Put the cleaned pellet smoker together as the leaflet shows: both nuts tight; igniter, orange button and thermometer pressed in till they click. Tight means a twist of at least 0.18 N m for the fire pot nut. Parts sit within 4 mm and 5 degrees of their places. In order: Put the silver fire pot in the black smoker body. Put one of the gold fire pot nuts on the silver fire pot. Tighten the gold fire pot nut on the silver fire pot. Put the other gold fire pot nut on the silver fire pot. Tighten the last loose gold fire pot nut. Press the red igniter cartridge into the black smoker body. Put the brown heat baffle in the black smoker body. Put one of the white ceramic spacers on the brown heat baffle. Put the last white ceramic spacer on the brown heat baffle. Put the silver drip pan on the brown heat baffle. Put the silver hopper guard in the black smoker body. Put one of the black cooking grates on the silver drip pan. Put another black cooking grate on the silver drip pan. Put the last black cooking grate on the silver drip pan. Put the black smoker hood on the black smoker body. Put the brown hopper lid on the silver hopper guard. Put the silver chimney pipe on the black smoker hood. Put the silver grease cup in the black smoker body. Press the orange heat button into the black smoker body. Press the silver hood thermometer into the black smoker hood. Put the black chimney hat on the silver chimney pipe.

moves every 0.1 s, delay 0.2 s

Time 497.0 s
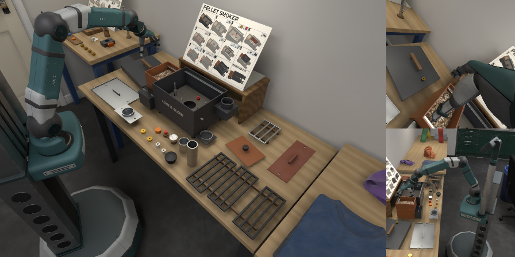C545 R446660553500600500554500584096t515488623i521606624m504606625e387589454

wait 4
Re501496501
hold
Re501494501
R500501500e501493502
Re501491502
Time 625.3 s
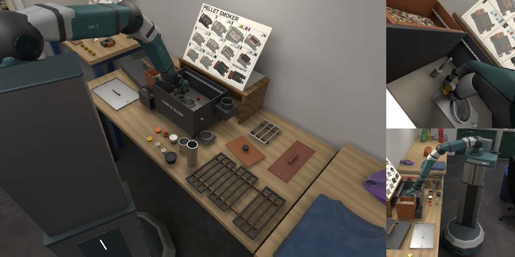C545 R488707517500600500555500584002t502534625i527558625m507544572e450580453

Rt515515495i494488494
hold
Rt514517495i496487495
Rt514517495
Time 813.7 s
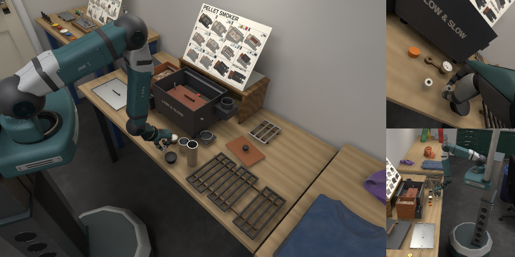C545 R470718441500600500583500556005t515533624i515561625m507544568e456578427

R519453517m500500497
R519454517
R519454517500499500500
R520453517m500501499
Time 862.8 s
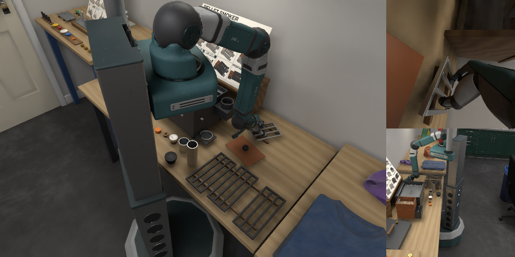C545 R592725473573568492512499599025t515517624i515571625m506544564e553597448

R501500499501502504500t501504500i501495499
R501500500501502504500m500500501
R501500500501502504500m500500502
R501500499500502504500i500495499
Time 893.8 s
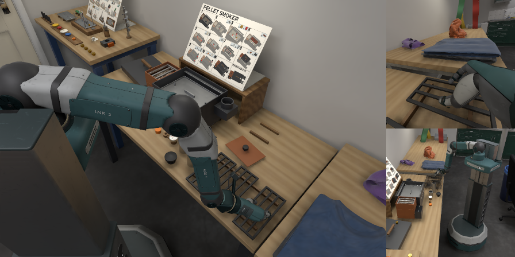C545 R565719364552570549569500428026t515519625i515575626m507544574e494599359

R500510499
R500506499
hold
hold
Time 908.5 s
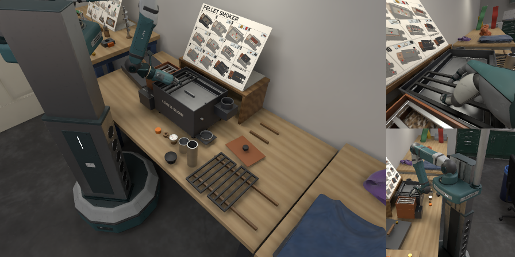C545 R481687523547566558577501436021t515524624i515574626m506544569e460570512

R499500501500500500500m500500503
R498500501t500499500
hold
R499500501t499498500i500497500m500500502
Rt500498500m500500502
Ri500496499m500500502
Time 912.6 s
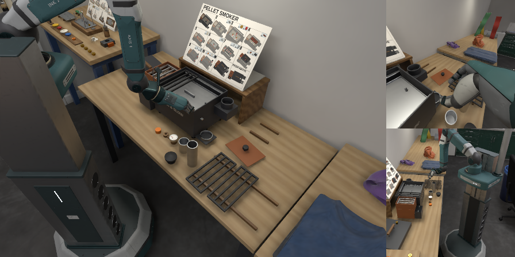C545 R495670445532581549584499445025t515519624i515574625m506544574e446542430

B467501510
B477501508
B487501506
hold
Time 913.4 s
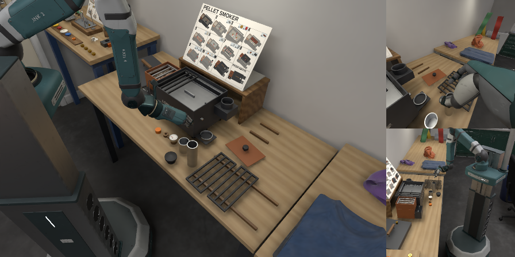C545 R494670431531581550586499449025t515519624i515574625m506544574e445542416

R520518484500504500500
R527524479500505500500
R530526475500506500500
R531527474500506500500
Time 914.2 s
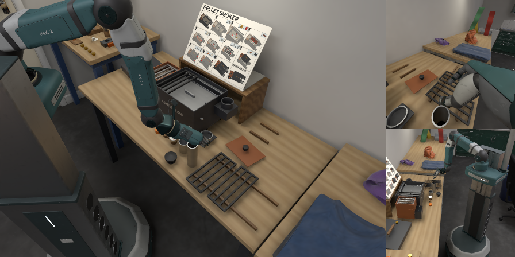C545 R513687416536581546579500438025t515519624i515574625m506544574e454562406

R531527472500505500500
R531527472500505499500
R531527472500505499500
R529525474500504500500
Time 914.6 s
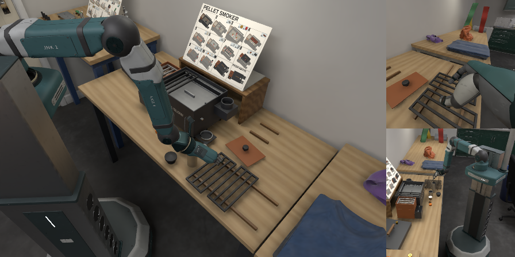C545 R528700404540581544574500432025t515519624i515574625m506544574e456578400

R526522476500503500500
R520517481500503499500
R514512486
R507506491
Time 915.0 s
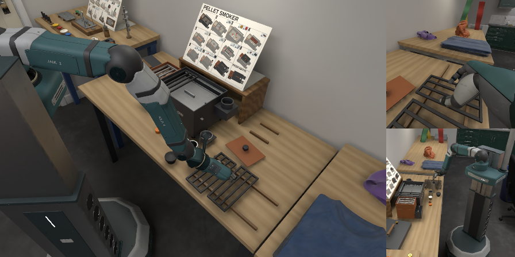C545 R539709395542581542570500429025t515519624i515574625m506544574e455590397

hold
hold
R500500499500500500500
hold
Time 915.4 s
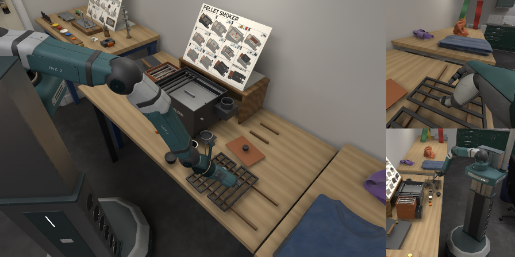C545 R542713392543580541569500427025t515519624i515574625m506544574e455596396

hold
hold
R501511500
R501522499
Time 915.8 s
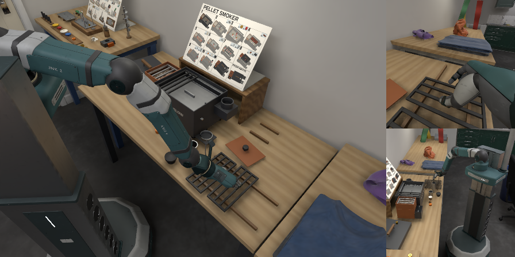C545 R543713391543580541569500427025t515519624i515574625m506544574e455596395

R501523498
R501518498
R500514499500500500500
R499511500
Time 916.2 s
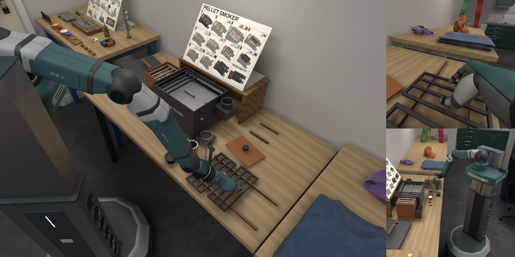C545 R543721391543581541569500427025t515519624i515574625m506544574e453605396

R500506500
R500502499
hold
hold
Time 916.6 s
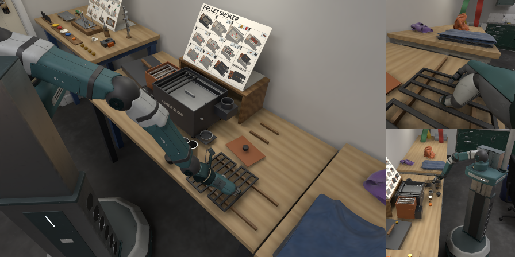C545 R543725391543581541569500427024t515520624i515574625m506544574e451611396

R500500500
hold
Rt500504500i500496500
hold
Rt500504500
Rt500504500i500501500
Rt500509498i501491498m500500499
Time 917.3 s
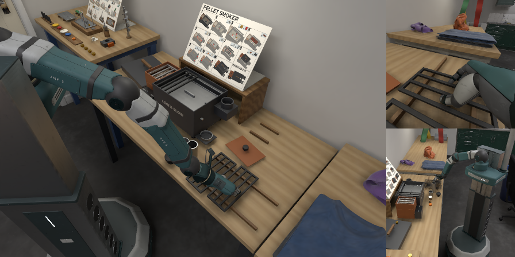C545 R543725391543581541569500427021t515523624i515572625m506544574e451611396

Rt501519495i502481495m500500497
Rt502527491i504472491
Rm500500497
R500497500t503527491i504473491m500500497
R498484501m500500497
R495470503m500500497
R489462507500499500500m500500497
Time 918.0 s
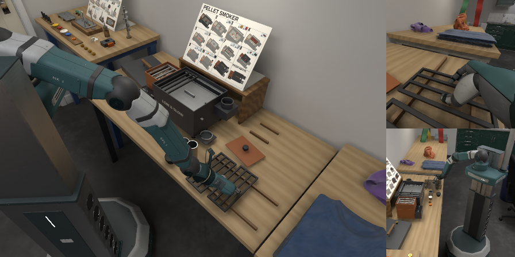C545 R543723391543581541569500427017t514525624i516571625m506544569e452608396

R481460510
R477461512500498500500m500500497
R474463514500498500500
R473464515500498500500
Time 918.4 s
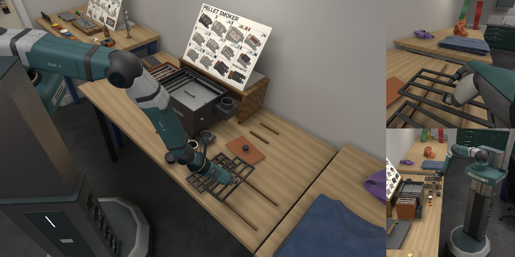C545 R535707394543581541570500428017t514525624i516571625m506544566e456586396

R473465516500498501500m500501498
R474466516500497501500
R474465516
R473465516500498500500
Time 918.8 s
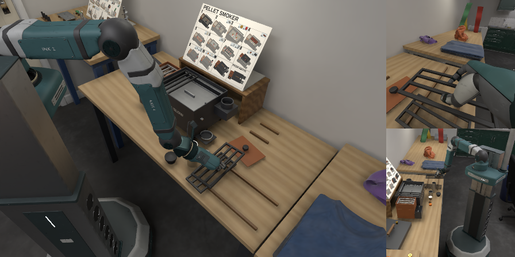C545 R525694399541581542571500430018t514525624i516571625m506544564e455571398

R473466516500497500500
R474467515
R476469514501498500500t506527491
R481475512500498500500
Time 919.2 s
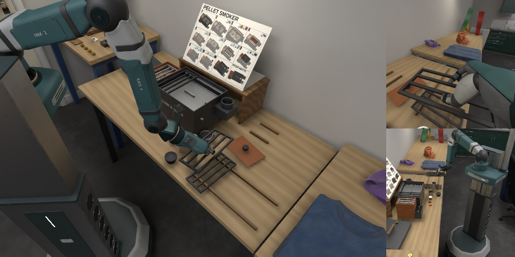C545 R512678406540581543574500433018t514525624i516571625m506545563e450551402

R487482509500498500500
R493490506
hold
hold
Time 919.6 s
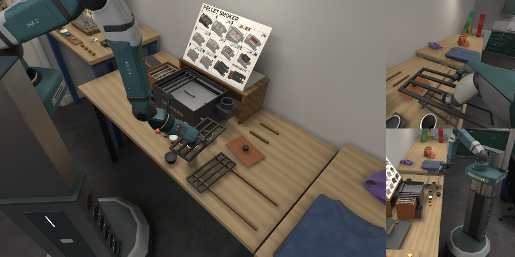C545 R506670410539581544576500435018t516525624i516571625m506545563e446543404

hold
hold
hold
hold
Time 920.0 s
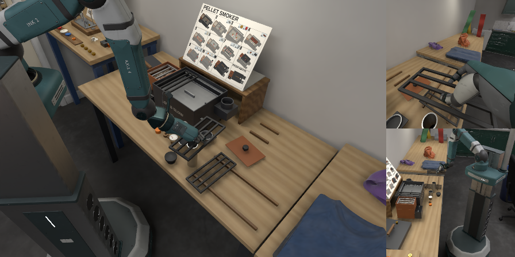C545 R506670410539581545576500435018t516525624i516571625m506545563e446543404

B502500500
B509500499
B520500497
B530500494
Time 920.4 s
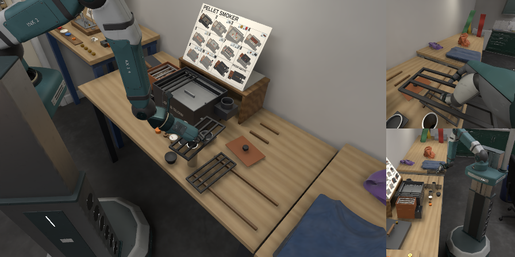C545 R506670410539581545576500435018t516525624i516571625m506545563e446543404

B539500492
B547499491
B555499490
B560499490
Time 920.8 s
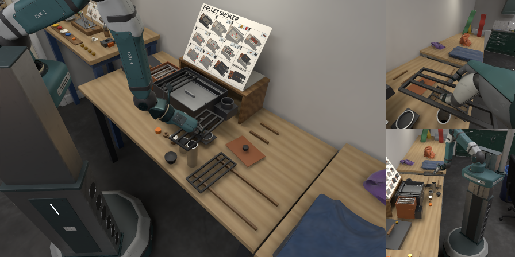C545 R506670423539581544575500434018t516525624i516571625m506545563e446543416

B564499490
B566499490
B567499490
B567499490
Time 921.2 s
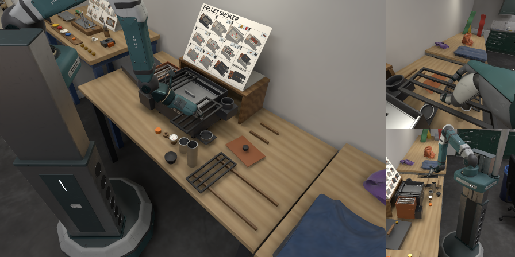C545 R506670445541581543572500431018t516525624i516571625m506545563e446543439

B564499490
B559500491
B553500492
B547500492
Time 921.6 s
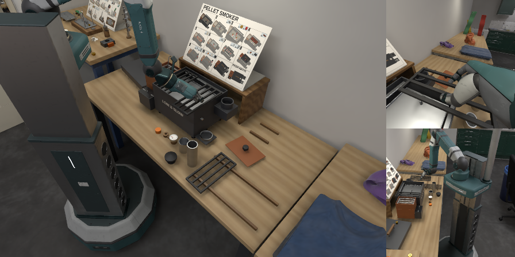C545 R507670473542581541570500429018t516525624i516571625m506545563e447543471

B539500493
B529500495
B518500496
B508500498
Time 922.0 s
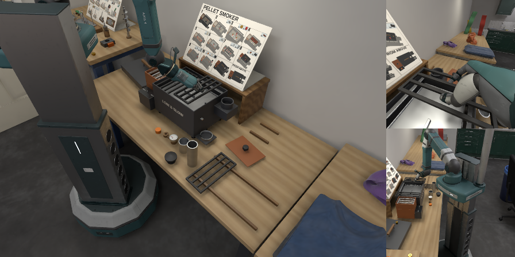C545 R508670486543581540569500427018t516525624i516570625m506545563e448543485

hold
hold
hold
hold
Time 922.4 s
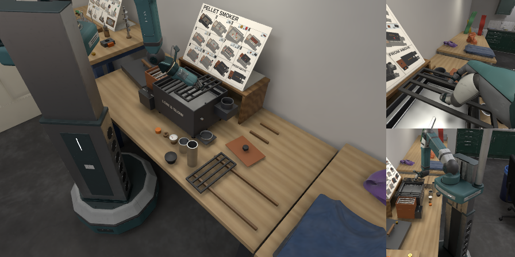C545 R508670488543581540568500427018t516525624i516571625m506545563e448543489

R508508500500499500500
R516517500
R514519501500499500500
R507516500
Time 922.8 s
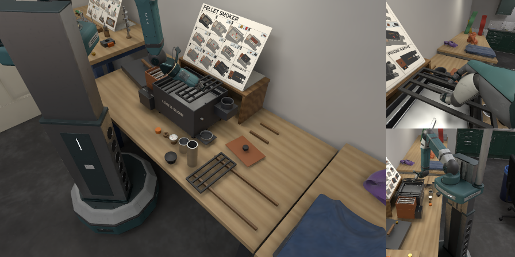C545 R511674489543581540569500427018t516525624i516570625m506545563e450547489

R501509500
hold
hold
R499498499
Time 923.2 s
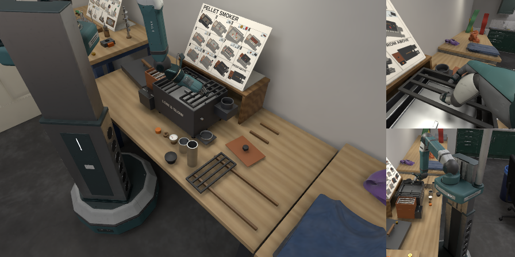C545 R513679489543581540569500428018t516525624i516570625m506545563e452552489

hold
hold
hold
R500499500
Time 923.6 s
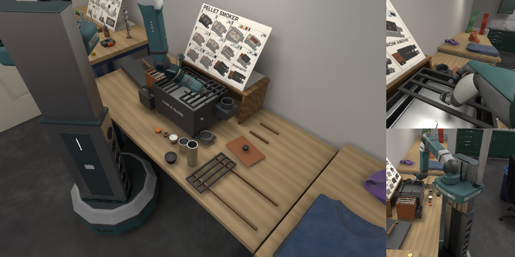C545 R513679489543581540569500428018t516525624i516570625m506545563e452552489

R500501500499499501500
R501503500
R501503499499499501500
R500504499
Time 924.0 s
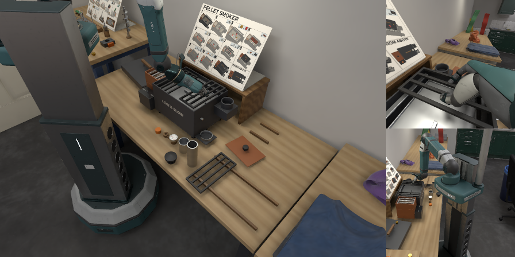C545 R514680489542582540570500428018t516525624i516570625m506545563e452552489

R499504500
R499504500
R500504499
R501504498
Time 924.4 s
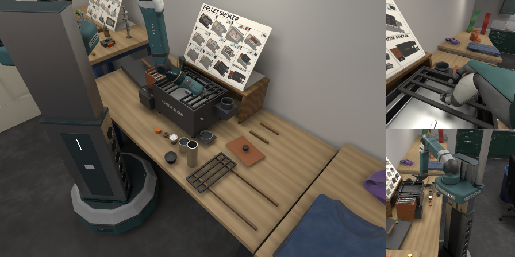C545 R514683488541582540570500429018t517525624i516570625m506545563e453555489

R501503498
R501503498
R501504499
R500505499
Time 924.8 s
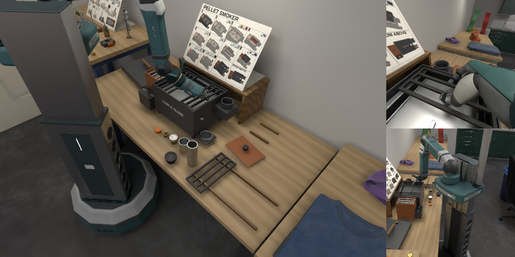C545 R514685488541582539570500429018t517524624i516570625m506545563e454557488

R500504499
R501502499
Rt502528490i503475492
hold
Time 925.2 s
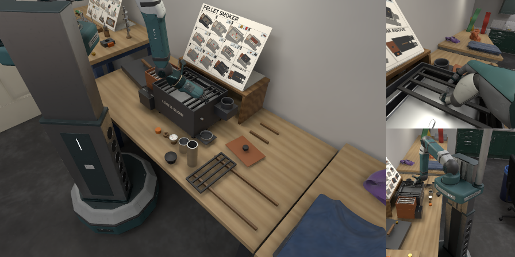C545 R514687488541582539570499429018t517524624i516570625m506545563e454559488

hold
hold
R500499500500500500500
hold
hold
hold
R500499500
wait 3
R500500500t501526492i502477493
Rt501512498i501489498
Rt500499500i500501500
Rt500497500i501502500
Rt500497500i500504500
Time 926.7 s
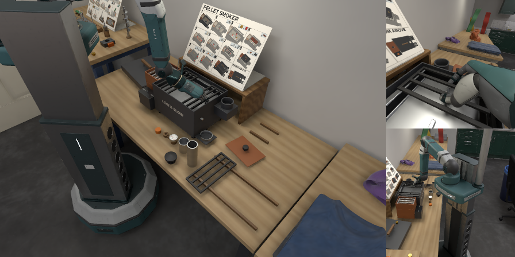C545 R514687488541582539570499428019t516524624i515570625m506545563e454559488

Ri500503500
hold
Rt500497500i500499500m500499503
Rt500498500i500499500m500500506
R500494500t499499500i499500500m500500506
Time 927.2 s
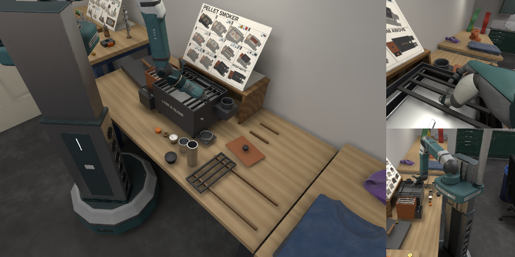C545 R514687488541582539570499428024t516520624i516574625m506545563e454559488

R500485500m500500506
R500476499m500499505
R500471500i500501500m500499504
R500472500m500500502
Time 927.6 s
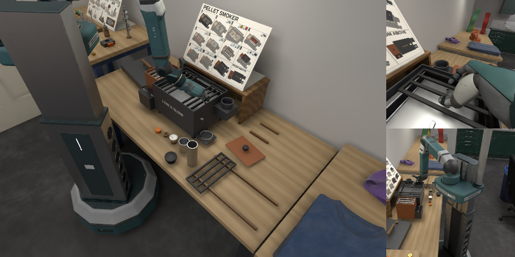C545 R514682488541582539570499428026t516519624i515574625m506544570e452553488

R500477501m500500502
R501486501
R500494501
R500499500
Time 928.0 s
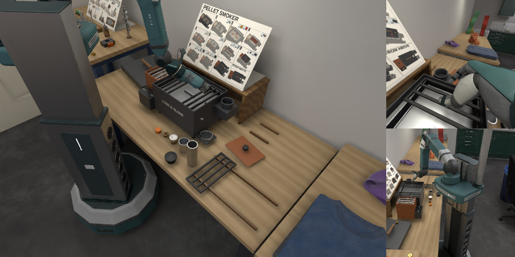C545 R514672487541582539570499428026t516519624i515575625m506543573e449545489

hold
hold
B496500500
B488500500
B478500500
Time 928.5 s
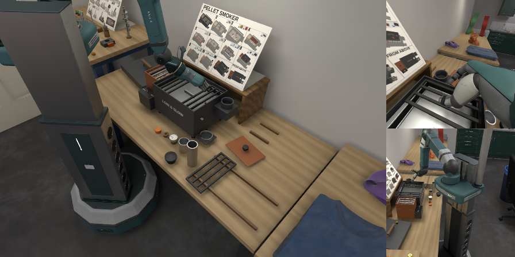C545 R514671487541582539570499428026t516519624i515575625m506543574e449544488

B467500500
B457500500
B450500500
B444500500
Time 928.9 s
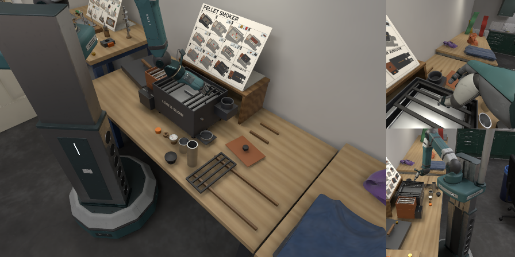C545 R514671479541582539570499428026t516519624i515575625m506543574e448544480

B438500500
B434500500
B433500500
B434500500
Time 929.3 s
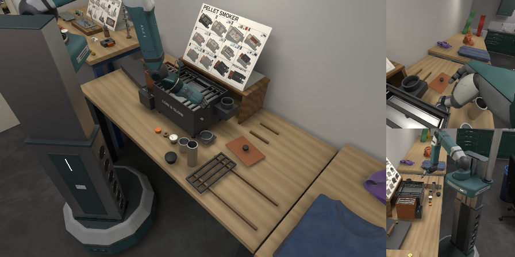C545 R512671451541582539570499428026t516519624i515575625m506543574e446544448

B436500499
B440500499
B446500500
B453500500
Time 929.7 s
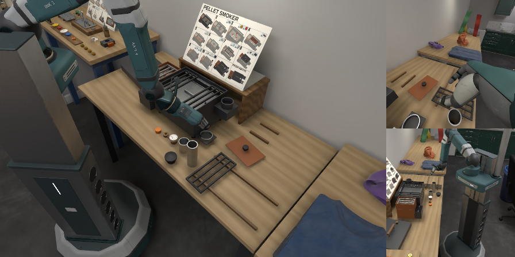C545 R510671422541582539570500428026t516519624i515575625m506543574e444544420

B461500500
B471500500
B482500500
B492500500
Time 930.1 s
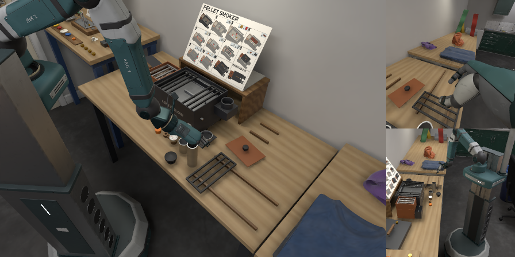C545 R509671404541582539570500428026t516519624i515575625m506543574e443544406

hold
hold
hold
hold
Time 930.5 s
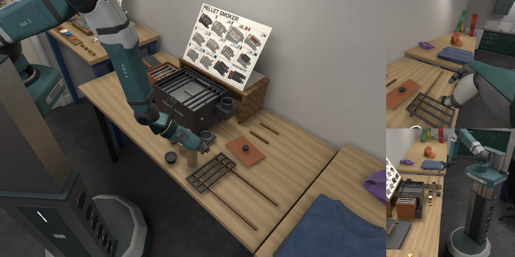C545 R509671399541582539570500428026t516519624i515575625m506543574e443544401

R504515504501500498500
R509532509503501497500
R512542511504502496500
R512546511505502495500
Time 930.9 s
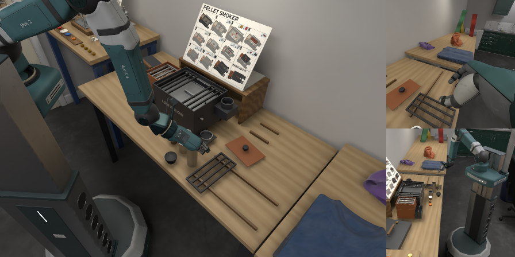C545 R510675400542581540570499428026t516519624i515575625m506543574e446551401

R512548512505501495500
R512548512504501495500
R512546510504501495500
R511542509505502495500
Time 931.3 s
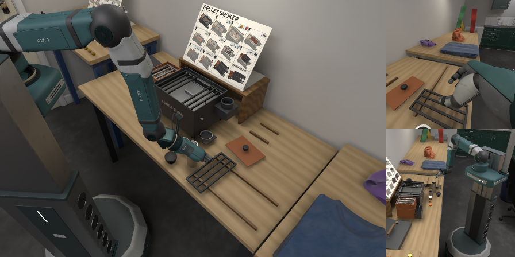C545 R515693405548576544568500427026t516519624i515575625m506543574e451568403

R508532507504501496500
R505522505502501497500
R503511502
hold
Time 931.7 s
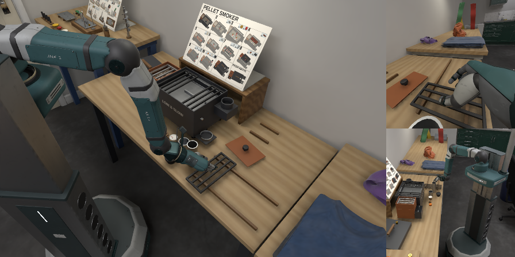C545 R520710410553570548567500426026t516519624i515575625m506543574e453590406

R500500499
R499500499500500500500
hold
R500500500
